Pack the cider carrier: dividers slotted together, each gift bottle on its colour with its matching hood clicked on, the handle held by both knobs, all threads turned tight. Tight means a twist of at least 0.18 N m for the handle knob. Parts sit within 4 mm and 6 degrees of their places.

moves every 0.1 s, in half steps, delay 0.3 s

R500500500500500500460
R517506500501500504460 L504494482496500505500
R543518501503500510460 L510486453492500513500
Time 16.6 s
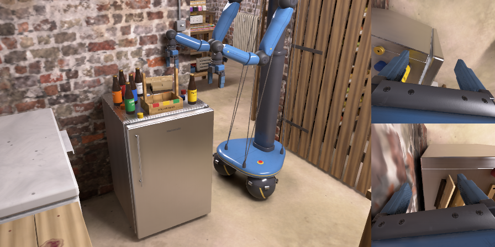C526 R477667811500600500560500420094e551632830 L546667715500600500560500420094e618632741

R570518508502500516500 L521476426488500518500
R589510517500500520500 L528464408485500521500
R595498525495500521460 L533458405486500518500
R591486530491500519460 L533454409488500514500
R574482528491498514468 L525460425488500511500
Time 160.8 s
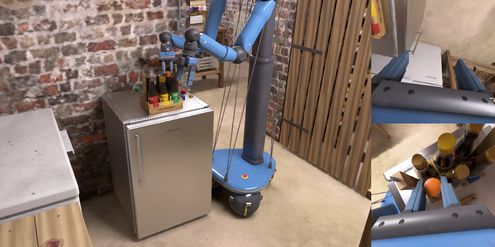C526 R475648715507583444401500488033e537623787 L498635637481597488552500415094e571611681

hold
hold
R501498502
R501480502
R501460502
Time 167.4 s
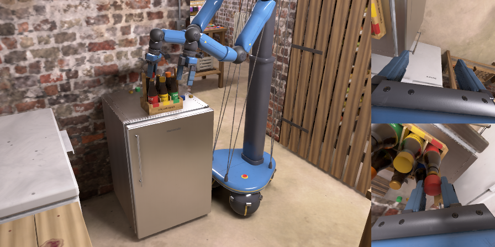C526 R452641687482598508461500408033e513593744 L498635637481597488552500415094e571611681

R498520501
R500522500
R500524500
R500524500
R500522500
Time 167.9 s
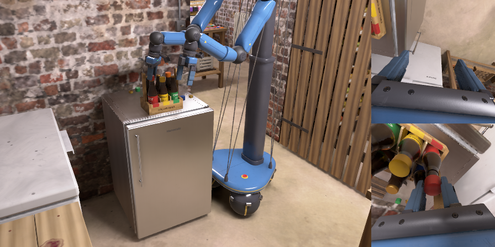C526 R452646687482598508461500408033e513593744 L498634637481597488552500415094e571611681

R500520500
R501524502
R501528502
hold
hold
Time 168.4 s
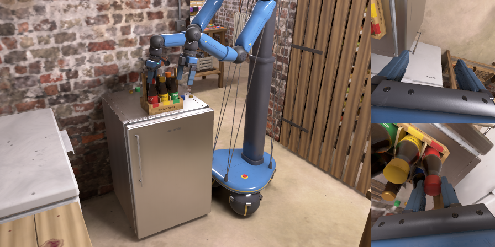C526 R452650687481598508461500408033e513592744 L498634637480597488552500414094e571611681

R501534502
R500538500
R500540503
R500540503
hold
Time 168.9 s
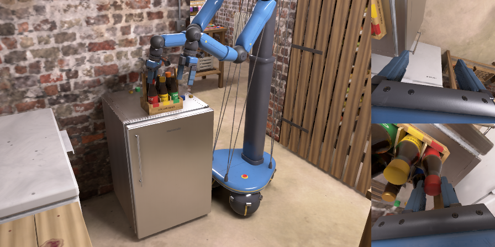C526 R452650687481598508461500408033e513592744 L499634637480597488552500414094e571611681

hold
R500526500
R498510501
R498496501
R500484500
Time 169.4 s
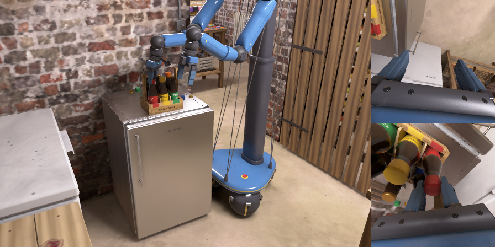C526 R452650687481598508460500408033e513592744 L499634637480597488552500415094e571611681

R500480500
hold
hold
hold
hold
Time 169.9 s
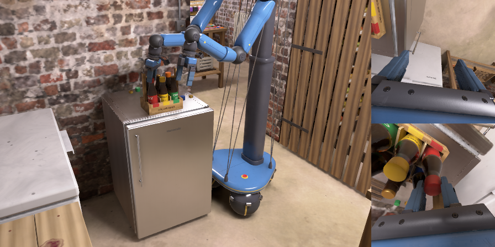C526 R452648687482598508461501408033e513593744 L498635636481597488552500415094e571611681

hold
R502502499
R503506500
R504508502498500501500
R504506502498500501510
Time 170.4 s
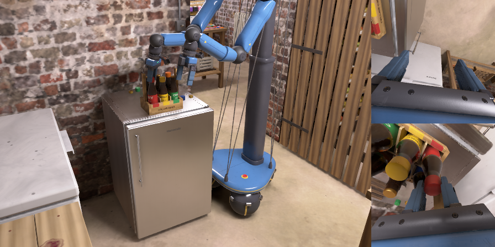C526 R452649687482598508461500408033e513593744 L498635637481597488552500415094e571611681

hold
hold
hold
hold
hold
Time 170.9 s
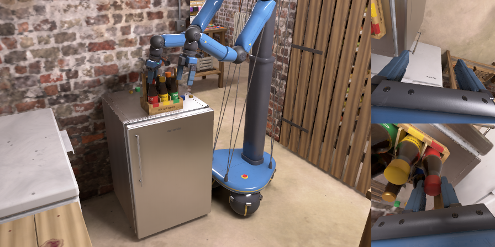C526 R452650687481598507461499408033e514593745 L498634637481597488552500415094e571611681

hold
hold
R500496500
R500480500
R502460503
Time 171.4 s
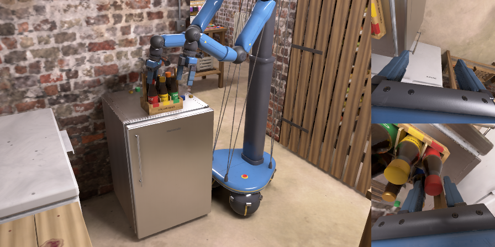C526 R452650687481598508461500408043e514594745 L498634637481597488552500415094e571611681

R509446513498504501500
R517444527494508502507
R532458548488514504500
R546474568485520506500
R556490581485522506500
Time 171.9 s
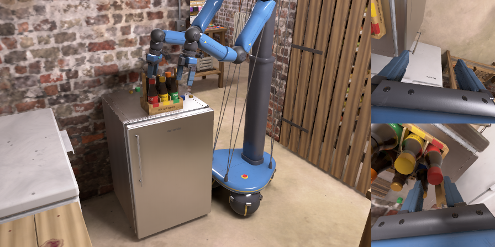C526 R453641689481598506459498409043e514595746 L498635637481597488552500415094e571611681

R562502589482524506500
R567514592482528503500
R570520590484530502500
R571530585486530498500
R573542578490532493500
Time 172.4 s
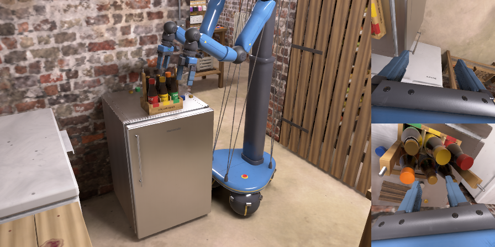C526 R470637712475597494440480422050e531617769 L498634637481597488552500414094e571611681

R570562566495536486500
R560584548500536483500
R547602530502534479500
R536610516504532478500
R526610506505528479500
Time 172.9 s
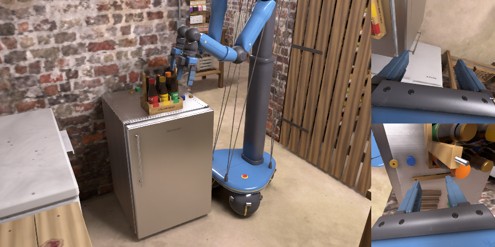C526 R487649730479598493420479444050e546625786 L498634637481597488552500415094e571611681

R517606500504524482500
R510590500502518486500
R506568501499510491500
R503540500499504496500
R502514499
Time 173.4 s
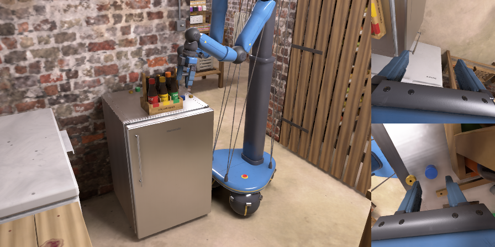C526 R495681733498600500405498469050e551626792 L498635637481597488552500415094e571611681

hold
hold
R500502500
R498518501
R498532501501500502500
R498536501
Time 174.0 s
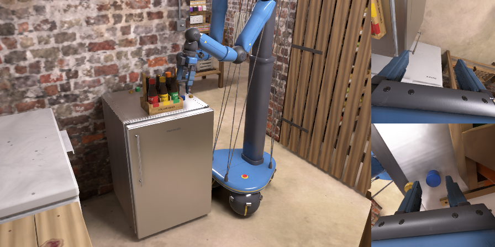C526 R496686732500600500404500471050e550626791 L498634637481597488552500415094e571611681

R500532500
R501522502
R501512502
R501506502
R500502500
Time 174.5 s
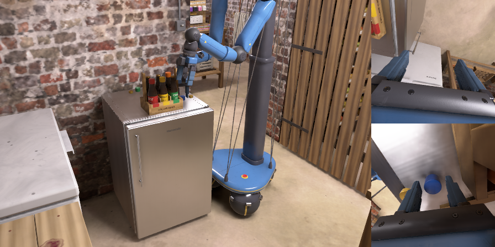C526 R495694733500600500404500471050e550626791 L498634637481597488552500415094e571611681

hold
R500498500500500500460
R500498500500500500460
R500500500500500500460
R500500500500500500460
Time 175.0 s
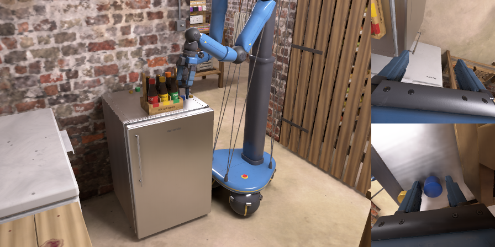C526 R495696733500600500404500471050e550626791 L498634637481597488552500415094e571611681

R500500500500500500490
R500500500500500500490
R500498500500500500490
R500484500
R501466502
R504448502498498501500
R503432500498498504500
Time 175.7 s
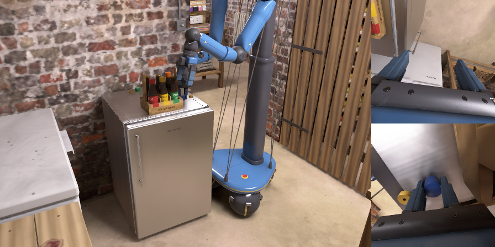C526 R495695733500600500404500471033e550626791 L498634637481597488552500415094e571611681

R496414501496498508500
R487400502494500509500
R472398503494502509500
R454404498494504509500
R434418494496510505500
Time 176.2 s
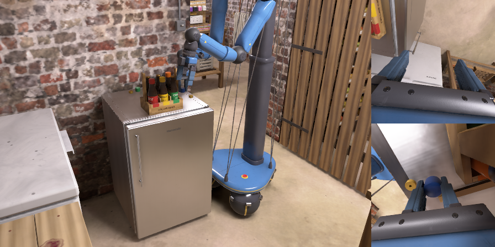C526 R495676733495600497405494470033e552626793 L498634637481597488552500415094e571611681

R419430490497514502500
R408442482498516501500
R407452473500518500500
R410456461502522499500
R418460448500522497500
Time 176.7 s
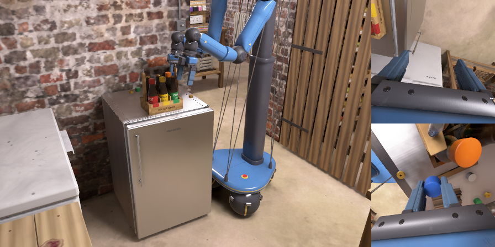C526 R478653732489599493403488479033e538623783 L498634637481597488552500415094e571611681

R428460434501522494500
R438464424501522492500
R449474419503522490500
R457486420503522490500
R471504439503516493500
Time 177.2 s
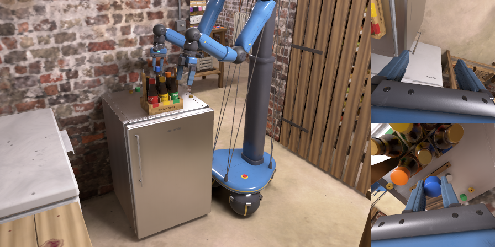C526 R455641718492600497400492499033e516608765 L498634637481597488552500415094e571611681

R483520463502510496500
R494518485
R500506497
hold
hold
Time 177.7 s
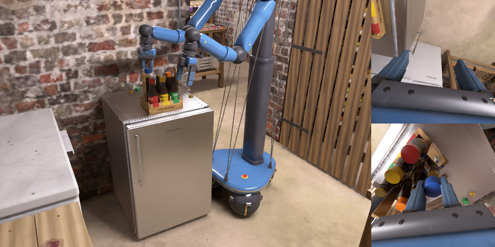C526 R446641701500600501401500514033e505594753 L498635636481597488552500415094e571611681

hold
hold
R499500498
R497500500
hold
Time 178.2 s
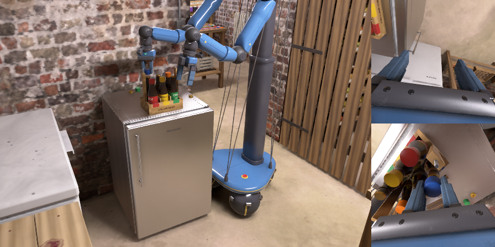C526 R446642702499600500401499514033e506594754 L498634637481597488552500415094e571611681

hold
hold
R502510503
R502522503
R502526503
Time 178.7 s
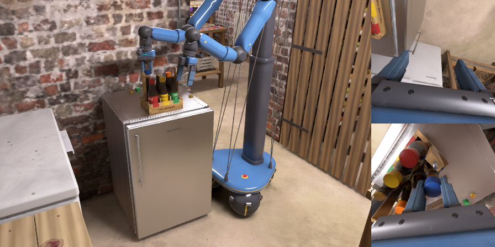C526 R445642701499600500401499514033e505594753 L498634637481597488552500415094e571611681

R501524502
R501526502
R503528500
R500526500
R500522500
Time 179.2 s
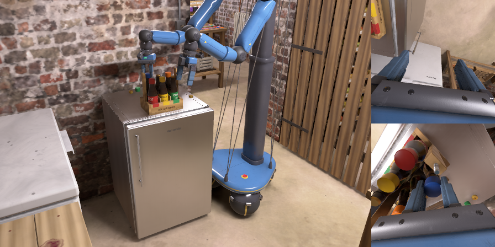C526 R446649702500600500401499514033e506595754 L498634637481597488552500415094e571611681

R501526502
R501536502
hold
hold
hold
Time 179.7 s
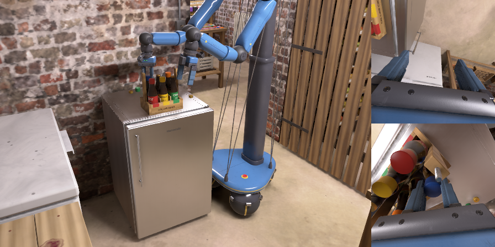C526 R446651702499600500401499514033e506595754 L499634637480597488552500414094e571611681

hold
R501524502
R501508502
R500494503
R501482502
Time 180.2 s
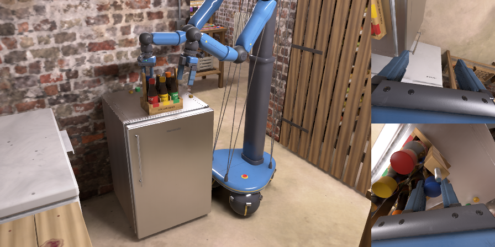C526 R446651702499600500401499514033e506594754 L499634637480597488552500414094e571611681

R501480502500500500500
R503484500
hold
hold
hold
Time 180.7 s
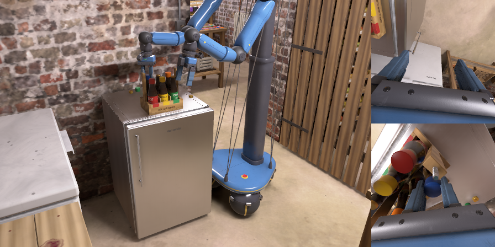C526 R445649702500600500401500514033e506596754 L498635636481597488552500415094e571611681

hold
R500498500
R500502500
R500506500
R500508500498500501510
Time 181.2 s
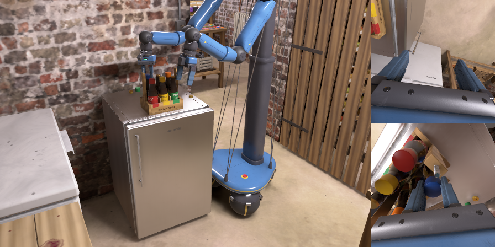C526 R446649702500600500401500514033e506596754 L498635637481597488552500415094e571611681

hold
R501500502
hold
R503498500
R502480499
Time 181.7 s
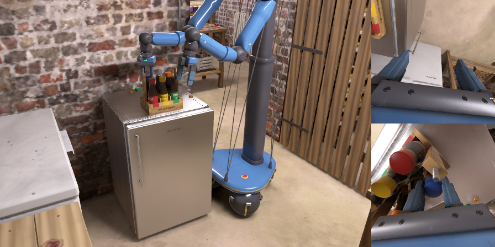C526 R445651702499600499401499514042e506595754 L498634637481597488552500415094e571611681

R501460504
R498452521494502499500
R497464544488506501508
R493504569481510504500
R488546585475514503500
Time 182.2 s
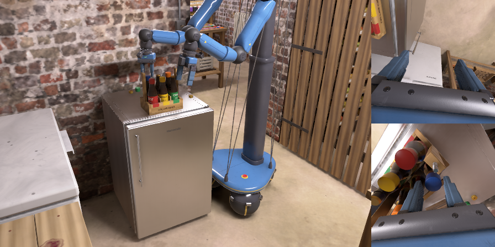C526 R445644703499600498401500515043e506597756 L498635636481597488552500415094e571611681

R483572589475516503500
R481582580478516504500
R482588570479516505500
R481592563480514507500
R485594558485514506500
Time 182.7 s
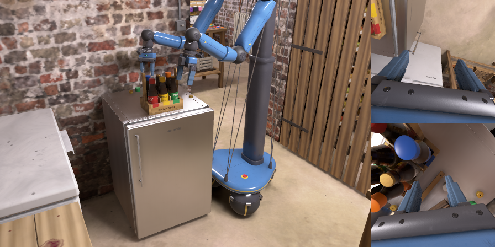C526 R442656725494597477404500528051e515612776 L498634637481597488552500414094e571611681

R489592550487512507500
R493576535491508504500
R496556522494506502500
R500530510
hold
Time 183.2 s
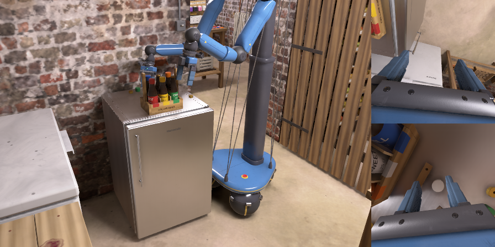C526 R438680739486592465408501538051e521618786 L498634637481597488552500415094e571611681

hold
R500498500
R500502500
R498518501501500502500
R497534500501498502500
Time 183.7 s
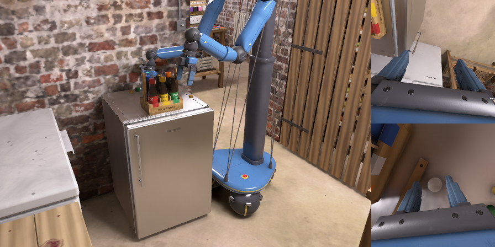C526 R438684740485592464408501540051e522618787 L498635637481597488552500415094e571611681

R500538500
R500534500
R500524500
R500512500
R501504502
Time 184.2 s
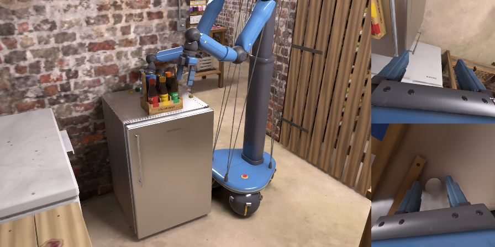C526 R438692740485592464408500539051e520617786 L498634637481597488552500415094e571611681

hold
R500500500500500500460
R500500500500500500460
R500500500500500500460
hold
hold
